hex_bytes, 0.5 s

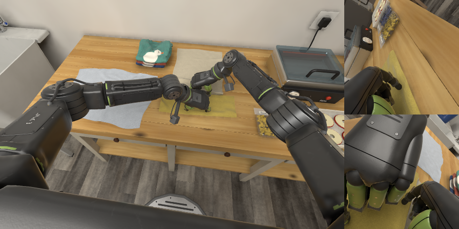R 117 572 483, 0 100 5, -100 -1 9, 48, tips 15 3 124, 15 89 125, 6 43 75, -10 40 66, -22 39 59. L 108 573 403, 5 94 33, -100 2 9, 48, tips 14 -4 124, 15 -90 125, 6 -43 74, -10 -40 66, -21 -39 59. Base. Head 8 56. Camera 1428, 0 83 55, 100 0 0

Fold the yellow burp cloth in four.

800800800800800800B997FF84A7F47FE792803800800800800800800800800800802800811800800800BB47FC7B37FD7F3884802800800800800800800800800800800800800800800
